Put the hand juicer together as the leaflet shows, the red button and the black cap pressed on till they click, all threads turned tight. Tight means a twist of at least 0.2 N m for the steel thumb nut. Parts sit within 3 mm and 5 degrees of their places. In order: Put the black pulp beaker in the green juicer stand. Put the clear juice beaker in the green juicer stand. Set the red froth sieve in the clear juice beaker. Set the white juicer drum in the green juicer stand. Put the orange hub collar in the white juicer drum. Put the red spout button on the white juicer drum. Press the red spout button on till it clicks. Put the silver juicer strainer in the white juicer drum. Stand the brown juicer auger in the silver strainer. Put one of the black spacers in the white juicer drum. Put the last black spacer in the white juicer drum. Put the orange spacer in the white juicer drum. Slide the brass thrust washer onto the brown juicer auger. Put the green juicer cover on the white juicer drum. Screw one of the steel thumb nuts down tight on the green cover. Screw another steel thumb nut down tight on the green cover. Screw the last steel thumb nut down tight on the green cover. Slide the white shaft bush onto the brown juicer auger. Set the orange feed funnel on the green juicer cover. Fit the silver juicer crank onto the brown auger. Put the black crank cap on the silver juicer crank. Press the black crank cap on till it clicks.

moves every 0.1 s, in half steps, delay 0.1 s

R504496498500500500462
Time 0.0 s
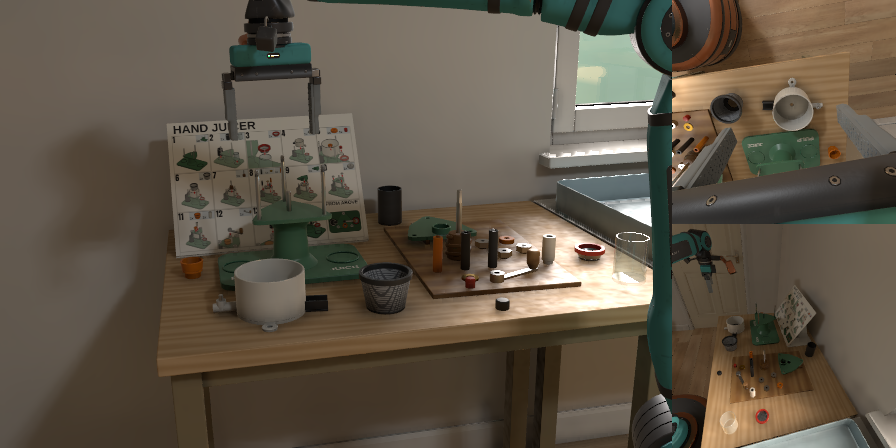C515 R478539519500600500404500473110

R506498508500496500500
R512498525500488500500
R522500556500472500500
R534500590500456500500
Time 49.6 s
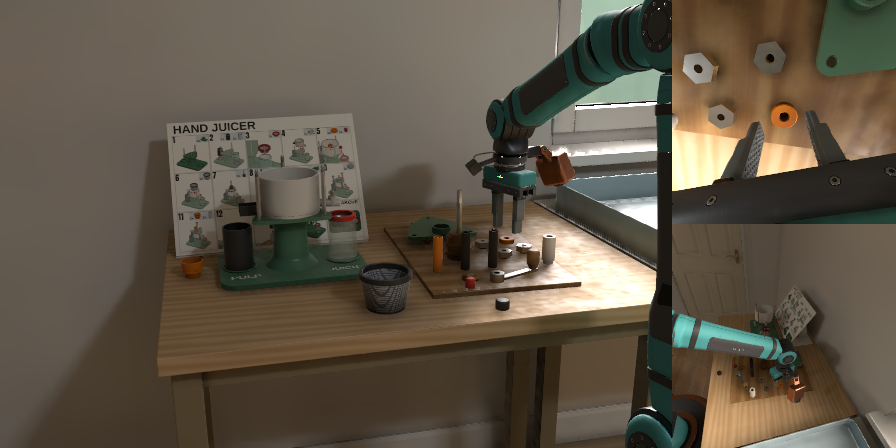C515 R590611620500600500449500586046

R499534498
R499526498
R501514497
R501506497
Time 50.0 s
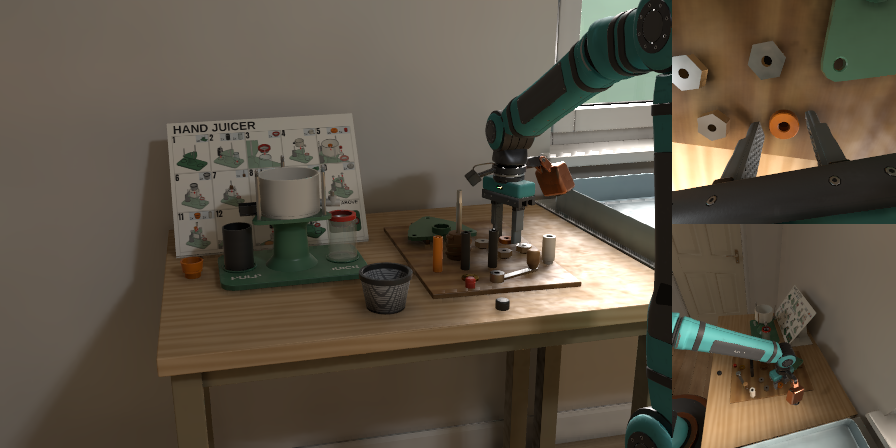C515 R590616620500600500449500586046

hold
hold
R499498498500500500477
hold
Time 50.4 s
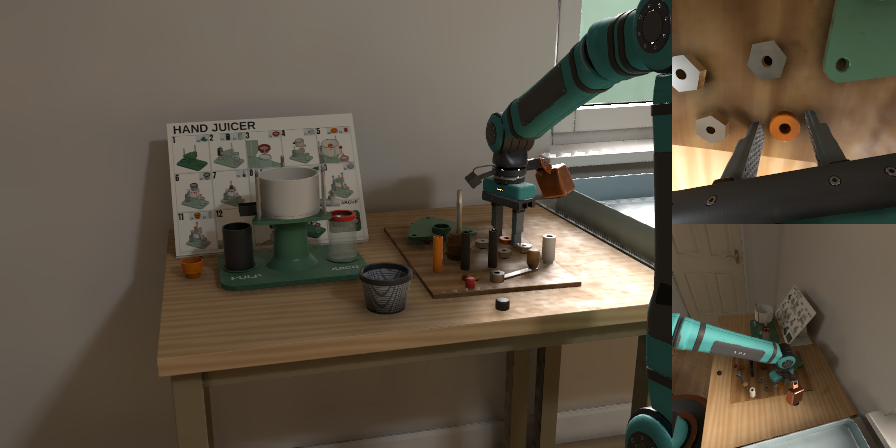C515 R590617620500600500449500586046

hold
hold
R502488499
R500472500500500500492
R487448495500498500500
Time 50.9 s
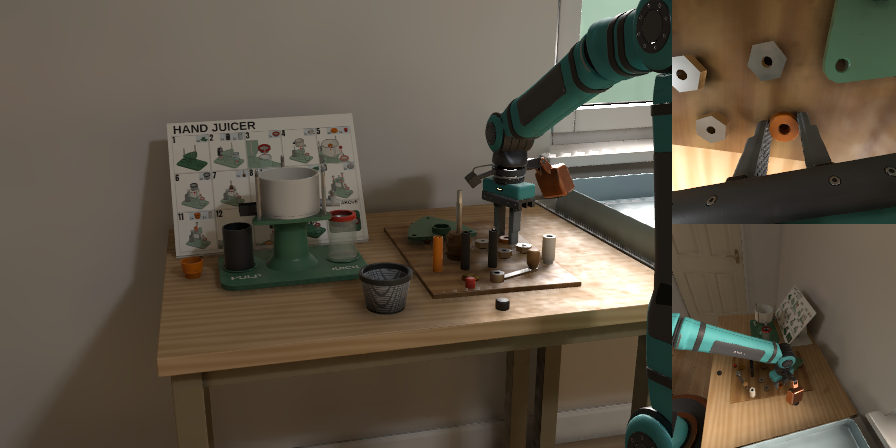C515 R590616620500600500449500586030

R464426490500492500500
R434414482500486500500
R405412476500482500500
R385418472500478500500
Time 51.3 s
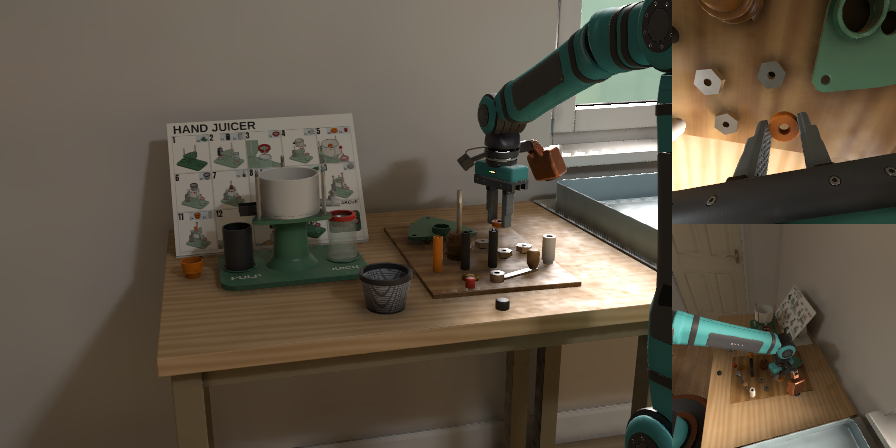C515 R582604618501600500444501583030

R375422470501476502500
R373424469501474502500
R372426468499474503500
R370428469499474503500
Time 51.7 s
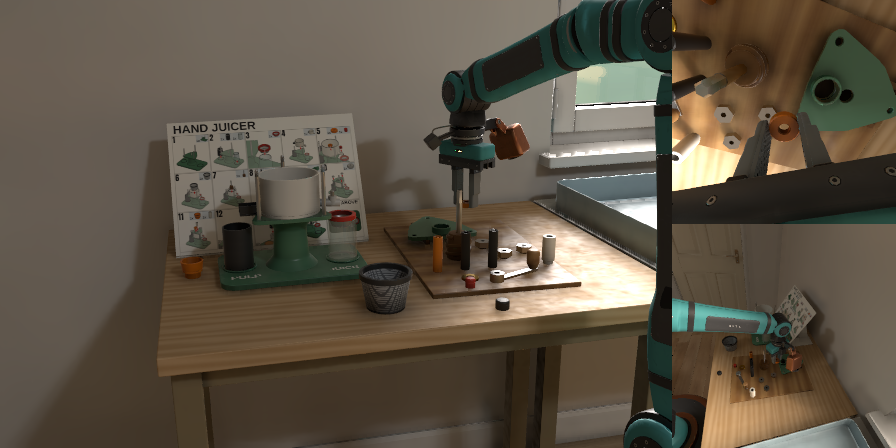C515 R564593615501600500435500576030

R370432469498474501500
R367434468500474500500
R366438468501474502500
R365440467499474503500
